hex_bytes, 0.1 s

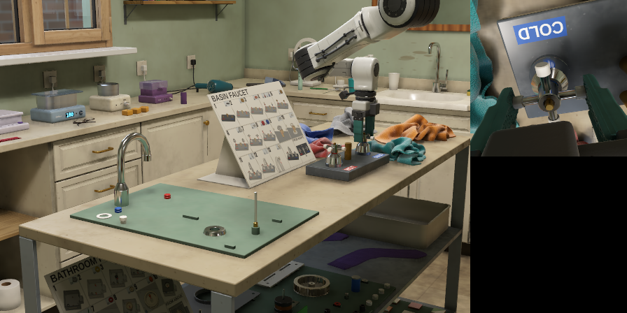R 426 436 2174, 1 100 0, -59 1 -81, 71. Base. Camera 529, 0 23 97, 100 0 0

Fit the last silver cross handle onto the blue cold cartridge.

8008008008008008001FE800800800
